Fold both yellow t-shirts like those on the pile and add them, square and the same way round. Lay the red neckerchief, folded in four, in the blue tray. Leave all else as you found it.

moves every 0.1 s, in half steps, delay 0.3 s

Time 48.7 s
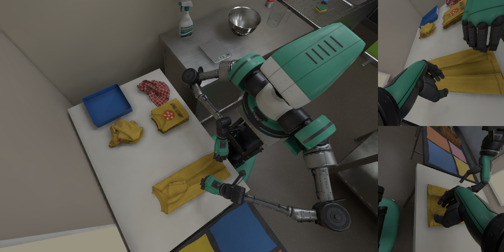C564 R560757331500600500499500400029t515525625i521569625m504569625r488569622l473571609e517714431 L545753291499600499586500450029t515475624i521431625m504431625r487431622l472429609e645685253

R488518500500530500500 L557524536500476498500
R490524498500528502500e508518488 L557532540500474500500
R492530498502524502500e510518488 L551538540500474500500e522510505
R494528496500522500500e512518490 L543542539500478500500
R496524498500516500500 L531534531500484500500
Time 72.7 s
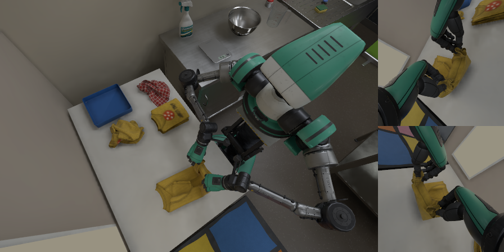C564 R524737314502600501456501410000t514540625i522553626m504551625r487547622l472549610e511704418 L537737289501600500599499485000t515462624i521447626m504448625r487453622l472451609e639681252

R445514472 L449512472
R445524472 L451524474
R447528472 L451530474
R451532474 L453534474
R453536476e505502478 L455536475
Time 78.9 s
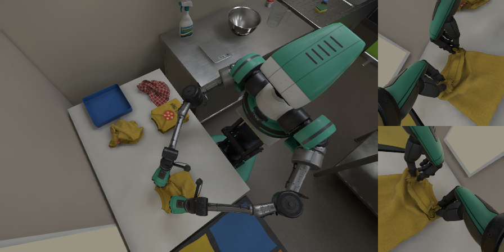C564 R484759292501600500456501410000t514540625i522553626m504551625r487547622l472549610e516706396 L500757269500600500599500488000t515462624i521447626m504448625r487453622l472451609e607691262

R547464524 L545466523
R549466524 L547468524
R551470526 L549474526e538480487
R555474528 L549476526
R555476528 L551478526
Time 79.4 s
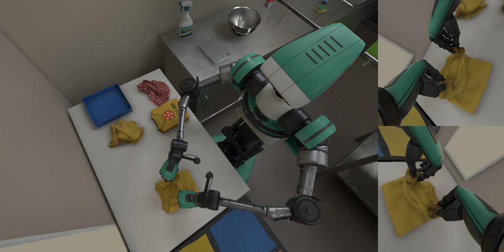C564 R495747297501600500456500410000t514540625i522553627m504551625r487547622l472549610e513704405 L510746274499600500599501488000t515462624i521447626m504448625r487453622l472451609e617685257

R557484528 L551484526
R557490530 L551490528
R561502534 L555502530
R561510534 L553510528
R541512521 L535514519
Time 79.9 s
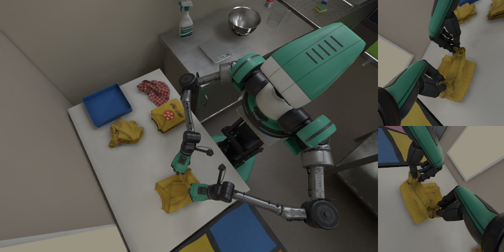C564 R510740305501600500456500410000t514540625i522553627m504551625r487547622l472549610e512704414 L525740282499600499599501488000t515462624i521447626m504448625r487453622l472451609e631681253

R508508504 L508512504
R471506483 L476508487
R445506470e495490478 L451506474e460496503
R437508466e497490476 L445510472
R441514470e499496476 L449514474
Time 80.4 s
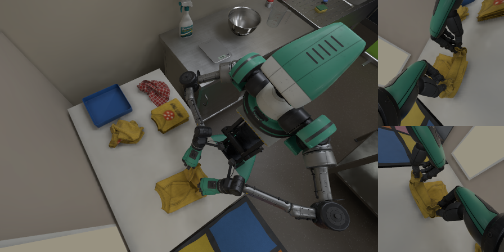C564 R519742310501600500456500410000t514540625i522553627m504551625r487547622l472549610e512706416 L533742286500600500599500488000t515462624i521447626m504448625r487453622l472451609e635683253

R447522474 L455520477
R451532476 L457526477
R451536476 L457530477
R453540476 L459534479
R455542477 L463538481
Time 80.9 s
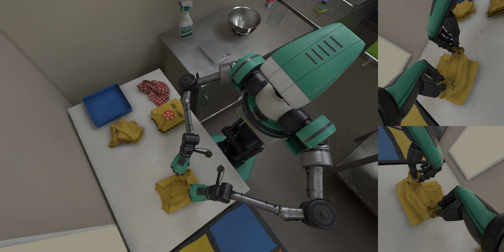C564 R505745303502600501457501410000t514540625i522553627m504551625r487547622l472549610e512704411 L521745280500600500599500487000t515462624i521447626m504448625r487453622l472451609e625683254

R457542477 L465540481
R461546479 L467544481
R467548481 L471546483
R474548487 L478544487
R480544491 L482538491
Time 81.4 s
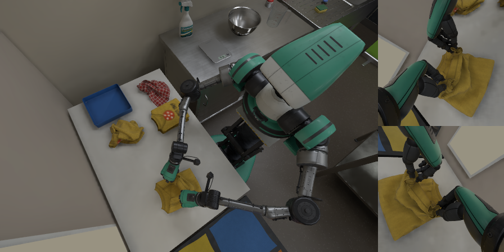C564 R492757296502600501457502410000t514540625i522553627m504551625r487547622l472549610e515708402 L509756274500600500599500487000t515462624i521447626m504448625r487453622l472451609e614690258

R486534494 L488528494
R492524496 L492518496e488504508
R496512500 L498510498
hold
R500502500
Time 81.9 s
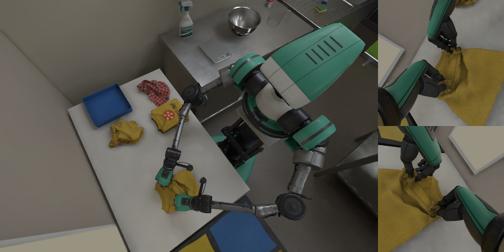C564 R487768293502600501457502410000t514540625i522553627m504551625r487547622l472549610e517710397 L504765271500600500599500487000t515462624i521447626m504448625r487453622l472451609e609694261

hold
hold
hold
R500502500t505534483i497478490 L498504500t504468485
R498504500498502502500t504524489i498486494m501497497r500505500l499505500 L498506500t503477490i499513494m501503497r500495500l499495500
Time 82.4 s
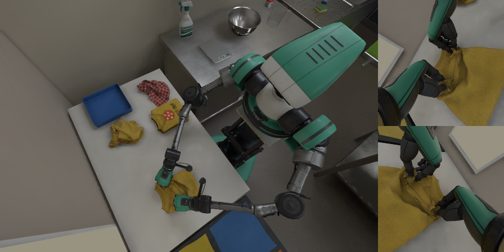C564 R487770293502600501457501410000t514540625i522553627m504551625r487547622l472549610e518710397 L504767271500600500599500488000t515462624i521447626m504448625r487453622l472451609e609694262

R498502498496502502500t502504496i499501498m501507499r500510500l499511500 L496502500500500504500t501496497i500499498m500494499r500491500l499490501
R498498498494500504500t501489499i499511499m500514500r499521502l500517500 L496498498500500508500t500509500i500489499m500488500r499483500l499483501
R498496498490500506500t501486500i499514500m500513501r500514500 L496496498502500512500t500512501i500486500m500488501r501488500l500489500
R498496498488500506500t501485501i499511499 L496494498502500514500t500513502i500489500r501491500l500491499
R498496498486500506500t500494500i500503499r501501499l500503500 L496494498500500514500t500509501i500497500m500497501l501496499
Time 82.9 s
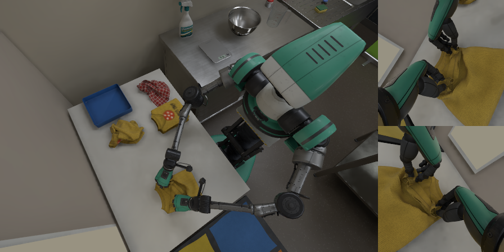C564 R486770292500600498456498410004t514539623i521557626m504558624r487559622l472560610e518711397 L503767271497600500599503488006t515462623i521443625m504441624r487443622l471441610e609695262

R498494498486500506500t500500501i500499500r500501500 L494494498500500514500t500504500
R496496496486500506500 L492496498502500514500t500499500i500502500m500501500l501499500
R494498494488500506500t500501500e496502512 L492498496502500514500t500497500
R492498494488500506500 L490498494502500514500
R488496494488500506500 L486498492502500514500
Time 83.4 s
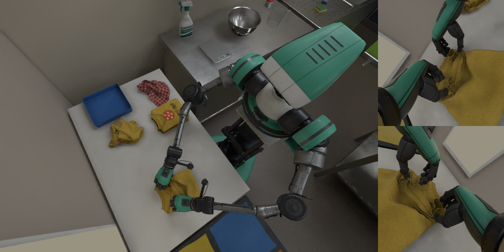C564 R485769291494599487456486411024t515527624i521566625m504566625r487566622l472568610e518713401 L501766270486599501598514488027t515475624i521434625m504433626r488434622l472432609e612696261

R486498492490500504500 L480498491502500512500
R484500491494500502500 L478500491
R482500489 L476500489
R478498489 L476500487500500502500
R478498489 L476500487
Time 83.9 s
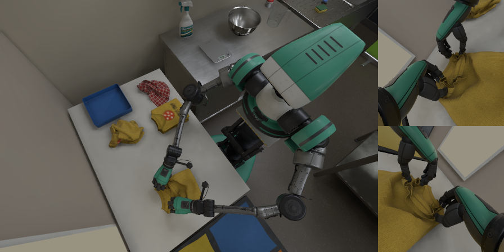C564 R482768289490597478457475413023t515528624i521566626m504566626r487566622l472568610e518714403 L496765268475597503596525488023t515473625i521434625m504434626r488434622l473432609e612700262

R480500489 L476498487
R480498491 L476498489
R482496491 L478496489
R482492493 L480490491
R486484492 L484484491
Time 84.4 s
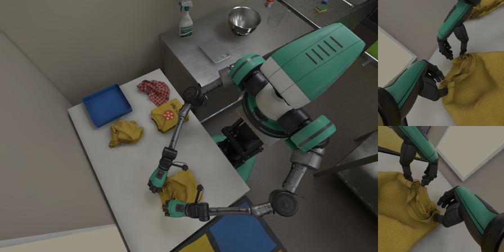C564 R476768285490597477457475413023t515528624i521566626m504566626r487566622l472568610e519712397 L490765265474597504596526488023t515472625i521434625m504434626r488434622l473432609e606703266

R488470496 L490470492e490480500
R494458500 L498460492
R500450508 L506450496
R504450512 L514452500
R502466508 L510466500
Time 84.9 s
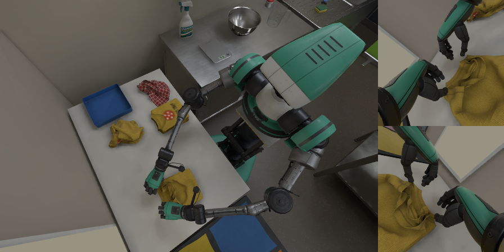C564 R472763284490597477457475413023t515528624i521566626m504566626r487566622l472568610e518709395 L486759262474596504596526488023t515472625i521434625m504434626r488434622l473432609e603700267

hold
hold
R500500500 L500500500
R504500500t500502500i500496500m500497500r500497500l500496500
R512498502500502500500t500504500i500495500m500495500r500495500 L512498502498506498500
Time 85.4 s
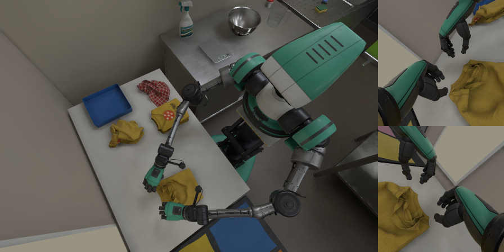C564 R473756286490597477457475413023t515528624i521566626m504566626r487566622l472568610e516707398 L488753262474597503596526488023t515472625i521434625m504434626r488434622l473432609e606697264

R524496505502504498500m500495500l501496500 L522496503498512494500
R536496507504508496500t500501500m500499500 L534496505498520492500
R546496506506510496500t501506498i500495498m500498499 L542496509498528490500
R550496506508510496500t500501500i500499500m500499500e496502510 L548496510498530490500
R550496506508510496500t500502500i500499500m500499500e496500508 L548496512498530490500
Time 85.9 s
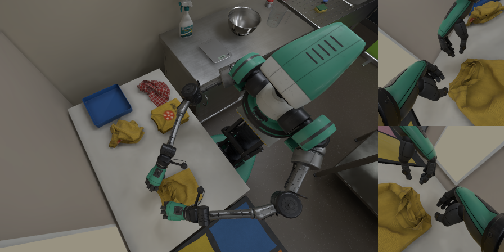C564 R477756287490597479454477414015t515531624i521561626m504561626r487562622l473563610e516708400 L492753263478597504595523480023t515472625i521434625m504434626r488434622l473432609e608697263

R548500508508510496500t500507498i500496499m500498499 L547498516498530488500
R548500508508512496500t500500501i500501500m500501500 L547500520496530488500
R548504510508512496500m500501500 L551506522496530488500e516490491
R550508510508512494500 L553510524494530490500
R548514510508510494500 L551514524494530490500
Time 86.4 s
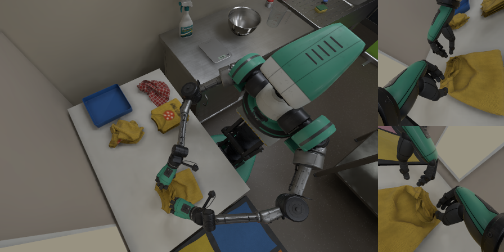C564 R490755289492599486445484418006t515537623i521557625m504560625r487561622l473563610e516710402 L505752267488599505588513454023t515472625i521434625m504434626r488434622l473432609e613697260

R544518509508510494500 L547522524494530490500
R532522505506510496500 L537528519496526490500
R522526503506508496500 L527532515496522492500
R514528502 L516540511498512494500
R508530502502502498500 L510546508
